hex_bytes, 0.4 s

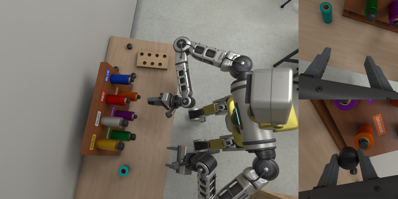R 10 1062 243, -85 51 13, -46 -84 29, 34. L 88 943 -42, -58 81 9, 11 -3 99, 64. Base. Camera 1228, 0 97 23, 100 0 0

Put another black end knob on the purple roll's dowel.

BE17DF7585C38747FDC828008008008008008006A9800800800
